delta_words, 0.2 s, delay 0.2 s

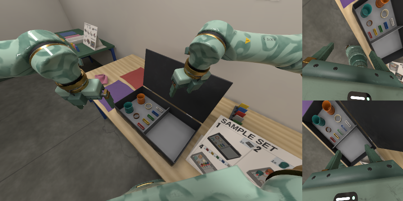R 124 290 309, -7 97 24, 96 0 29, 72. L -210 300 245, -1 98 17, 100 0 3, 110. Base. Head -12 48. Camera 611, 0 74 67, 100 0 0

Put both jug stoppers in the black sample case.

R right 0 L right 0 B484499462
